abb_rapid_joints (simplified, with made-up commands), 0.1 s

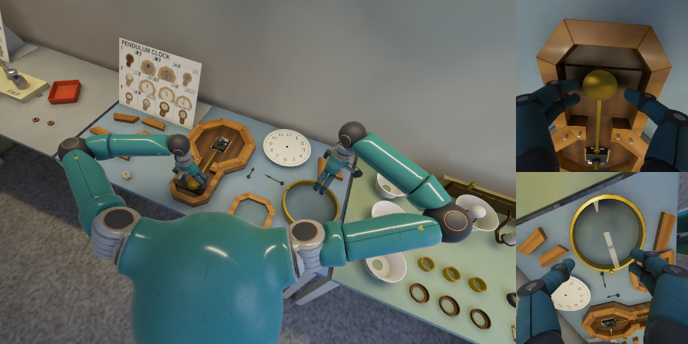R joints 91 112 -49 129 115 -93 -99, 348 -351 202, 0 0 -100, -81 59 0, 80, tips 0 -49 145, 12 48 147, -12 48 147. L joints 92 67 -66 129 -95 87 154, 396 153 49, 3 -3 -100, 33 95 -2, 61, tips 0 39 137, 12 -39 139, -12 -39 139. Torso joints 405. Base. Camera -125 -77 907, 57 -4 -82, 4 -100 7
T_ROB_R: MoveAbsJ [91.4,112.4,-49.4,128.9,115.4,-92.8,-99.1], v10, fine, tool0;
T_ROB_R: g_MoveTo 79.5;
T_ROB_R: Set_thumb [0.0,-48.9,145.5];
T_ROB_R: Set_index [11.5,47.7,146.5];
T_ROB_R: Set_middle [-11.5,47.7,146.5];
T_ROB_L: MoveAbsJ [92.3,67.4,-66.0,128.9,-94.5,86.7,153.5], v10, fine, tool0;
T_ROB_L: g_MoveTo 61.0;
T_ROB_L: Set_thumb [0.0,39.5,137.1];
T_ROB_L: Set_index [11.5,-38.7,139.2];
T_ROB_L: Set_middle [-11.5,-38.5,138.8];
Set_torso [404.7];
Set_base [0.0,0.0,0.0];

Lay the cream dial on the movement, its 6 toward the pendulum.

T_ROB_R: g_MoveTo 80.0;
T_ROB_R: Set_thumb [0.0,-49.0,145.4];
T_ROB_R: Set_index [11.5,48.2,146.4];
T_ROB_R: Set_middle [-11.5,48.2,146.4];
T_ROB_L: MoveAbsJ [95.6,68.5,-63.1,129.0,-89.1,89.4,153.3], v200, fine, tool0;
T_ROB_L: g_MoveTo 58.7;
T_ROB_L: Set_thumb [0.0,38.1,136.3];
T_ROB_L: Set_index [11.5,-37.6,138.3];
T_ROB_L: Set_middle [-11.5,-38.7,138.8];
Set_base [0.2,0.0,0.0];
